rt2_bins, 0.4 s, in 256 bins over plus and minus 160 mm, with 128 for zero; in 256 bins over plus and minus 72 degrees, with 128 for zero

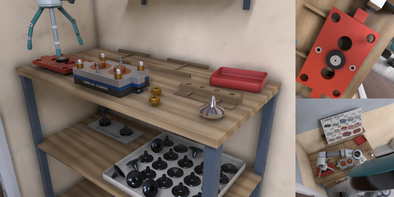R 452 278 79, 0 -1 -100, -99 -12 0, 175, tips 0 -106 193, 92 53 194, -92 53 193. Base. Camera 12 -693 311, 62 68 -39, 74 -68 -2

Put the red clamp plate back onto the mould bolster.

0 127 131 126 128 128 129 0 128 128 128 128 128 128 128 128 128 128 128 128
